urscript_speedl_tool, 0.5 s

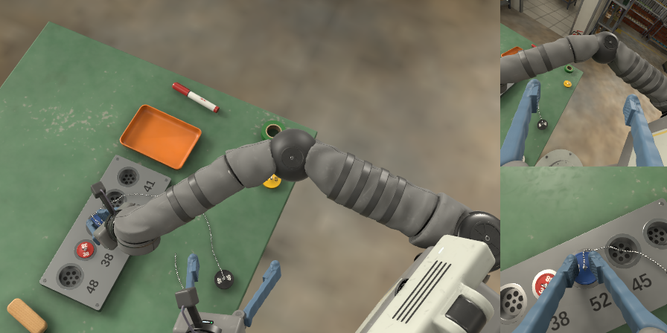R -247 1430 544, -45 81 38, 64 0 77, 16. L 44 1057 326, 26 44 86, 95 -27 -15, 124. Camera 1475, 6 90 43, 100 -7 0

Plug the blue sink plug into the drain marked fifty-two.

speedl(in_tool([0.011, -0.001, -0.004, 0.00, 0.00, 0.00]), a=5) # right
rq_move(222) # right
speedl(in_tool([0.000, 0.000, 0.000, 0.00, 0.00, 0.00]), a=5) # left
rq_move(0) # left
